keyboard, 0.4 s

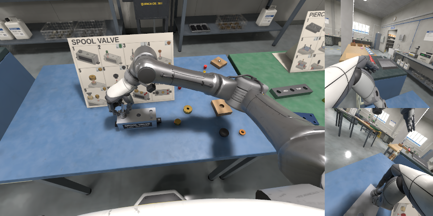R -160 490 333, -5 99 -9, -95 -8 -32, 13, tips 15 29 134, 17 66 135, 7 49 69, -12 46 61. L -545 248 232, -14 66 74, 98 18 3, 104, tips 9 10 133, 25 -112 135, 6 -113 135, -11 -113 131. Base. Head -6 54. Camera 578, 0 81 59, 100 0 0

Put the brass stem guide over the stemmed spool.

R> a2 r5 s1 z2 thumb 0 2 0 index 0 2 0 middle 0 1 5 ring 1 -1 7
